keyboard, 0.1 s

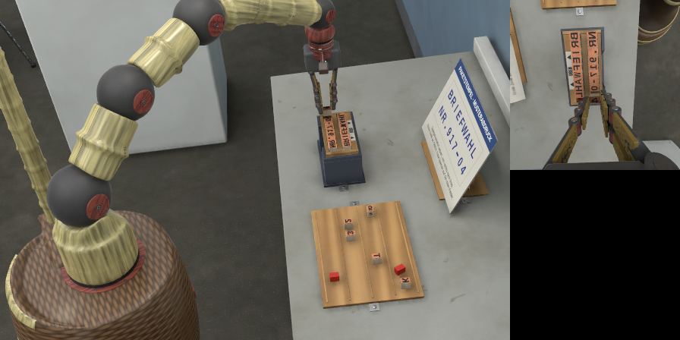R 35 1232 1706, 0 100 0, -100 0 -3, 21. Camera 1385, -8 64 76, 99 13 0

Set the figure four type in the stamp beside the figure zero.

> f6 x8
